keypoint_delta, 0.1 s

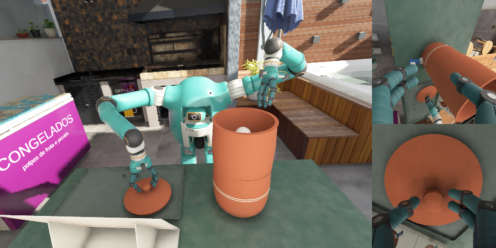R -221 573 590, 3 100 -5, 84 0 54, 47, tips 0 -33 146, 12 31 147, -12 31 147. L 311 283 720, -20 88 -43, 1 -44 -90, 53, tips 0 36 146, 12 -35 147, -12 -34 146. Base. Camera 639, -4 44 90, 100 8 0

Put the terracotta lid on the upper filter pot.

R500501500507500504493500494t500505500i500495500m500495500 L500500500500498496500502504t500499500i500500500m500500500 B500500500
